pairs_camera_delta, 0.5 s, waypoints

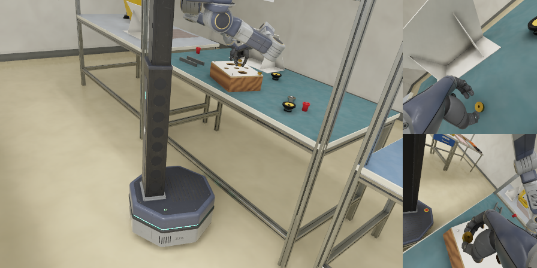R 220 -401 1855, -10 87 48, -86 -32 40, 19, tips 15 29 124, 24 61 126, 7 63 125, -10 43 56, -22 41 51. L 237 -528 2335, -10 87 48, -75 25 -61, 38, tips 15 -20 125, 24 -73 126, 6 -73 125, -10 -40 66, -21 -39 59. Base. Camera 1502, 10 -87 -48

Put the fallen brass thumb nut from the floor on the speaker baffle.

R: position x=-26 y=+4 z=+8 rotation rx=+2.1 ry=-19.0 rz=-10.3 grip=-15 thumb thumb_x=+2 thumb_y=+13 thumb_z=-4 index index_x=-2 index_y=-9 index_z=-3 middle middle_x=+0 middle_y=-4 middle_z=-2 ring ring_x=+0 ring_y=+0 ring_z=+0 little little_x=+1 little_y=-1 little_z=+1 | L: position x=+0 y=+1 z=+0 rotation rx=-0.2 ry=+0.0 rz=+0.1 grip=+1 thumb thumb_x=+0 thumb_y=+1 thumb_z=+0 index index_x=+0 index_y=+0 index_z=+0 middle middle_x=+0 middle_y=-1 middle_z=+0 ring ring_x=+0 ring_y=-1 ring_z=-1 little little_x=+0 little_y=+0 little_z=+0 | base forward=+0 left=+0 turn_left=+0.0
